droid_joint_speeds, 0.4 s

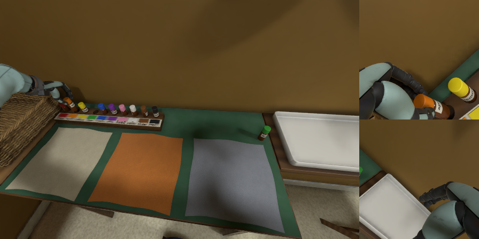R joints -5 96 53 125 -120 101 -172, 422 -367 258, 0 0 -100, 100 0 0, 81, tips 13 -10 103, 18 89 104, 3 90 105. L joints 29 80 1 77 94 -72 23, 565 583 92, 4 2 -100, -99 -13 -4, 15, tips 13 -25 104, 17 -52 105, 4 -52 105. Torso joints 144. Base. Head 12 34. Camera 214 18 469, 63 17 -76, 19 -98 -5

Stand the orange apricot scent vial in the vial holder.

[0.00, 0.00, 0.00, 0.00, 0.00, 0.00, 0.00, 0.00, 0.000, 0.000, 0.000, 0.000, 0.000, 0.000, 0.000, 0.000, 0.000, -0.01, -0.01, 0.00, 0.00, -0.01, 0.02, 0.00, 1.00, 0.000, 0.001, 0.003, 0.000, 0.000, 0.000, 0.000, 0.000, 0.002, 0.000, 0.000, 0.000, 0.000, 0.00, 0.00]
